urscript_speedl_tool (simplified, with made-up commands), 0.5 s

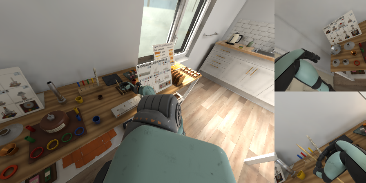R -87 436 482, -95 19 -24, -23 8 97, 0, tips 14 32 90, 16 43 91, 5 37 56. L -398 99 -111, 0 100 0, 95 0 -30, 81, tips 13 10 103, 18 -89 104, 3 -90 105. Base. Head -73 42. Camera 618, 7 69 72, 100 -10 0

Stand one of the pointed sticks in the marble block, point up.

right: speedl(in_tool([-0.041, -0.141, 0.074, 0.24, 0.61, -0.32]), a=5)
right: rq_move(255)
right: set_thumb([0.000, 0.000, 0.000])
right: set_index([0.000, 0.000, 0.000])
right: set_middle([0.000, 0.000, 0.000])
left: speedl(in_tool([-0.001, 0.000, 0.000, 0.00, 0.00, 0.00]), a=5)
left: rq_move(0)
left: set_thumb([0.000, 0.000, 0.000])
left: set_index([0.000, 0.000, 0.000])
left: set_middle([0.000, 0.000, 0.000])
set_base([0.000, 0.000, 0.000])
set_head([0.00, 0.00])
